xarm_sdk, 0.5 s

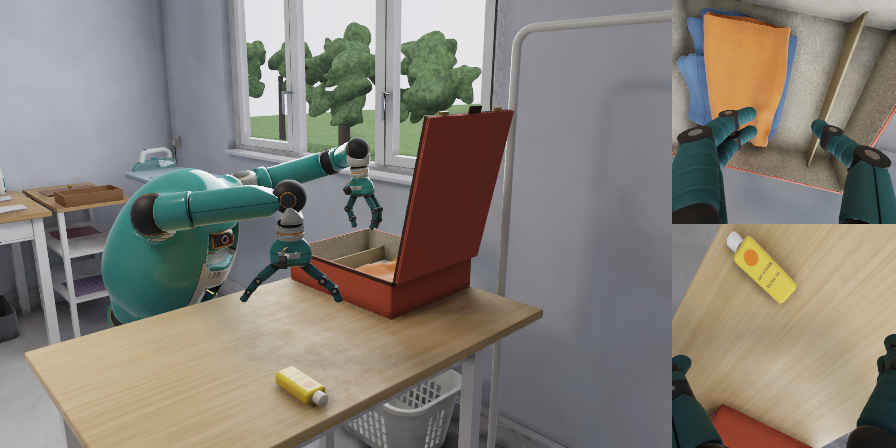R 575 -397 159, -1 0 -100, -96 -28 1, 126, tips 0 -101 126, 12 102 128, -12 102 129. L 540 202 191, 10 -3 -99, -94 33 -11, 61, tips 0 40 145, 12 -38 147, -12 -38 147. Base. Camera 1080 -1417 624, -35 90 -25, 93 36 -1
right.set_servo_cartesian([574.7, -396.8, 159.3, 179.5, -0.1, -73.8])
right.set_gripper_position(850)
right.move_thumb(0.0, -101.2, 125.9)
right.move_index(11.5, 102.4, 128.4)
right.move_middle(-11.5, 102.1, 128.7)
left.set_servo_cartesian([540.0, 201.6, 190.7, -173.9, 0.0, -109.1])
left.set_gripper_position(409)
left.move_thumb(0.0, 39.5, 145.4)
left.move_index(11.5, -38.3, 146.7)
left.move_middle(-11.5, -38.2, 146.5)
base.move(0.0, 0.0, 0.0)

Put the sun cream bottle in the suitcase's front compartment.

right.set_servo_cartesian([604.6, -445.6, 127.2, 179.7, -0.5, -94.1])
right.move_thumb(0.0, -102.0, 125.2)
right.move_index(11.5, 102.6, 128.3)
right.move_middle(-11.5, 101.8, 128.9)
left.set_servo_cartesian([539.9, 201.6, 190.8, -174.0, 0.0, -109.1])
left.move_thumb(0.0, 39.8, 145.6)
left.move_index(11.5, -38.2, 146.8)
left.move_middle(-11.5, -38.3, 146.5)
base.move(0.0, 0.1, 0.0)
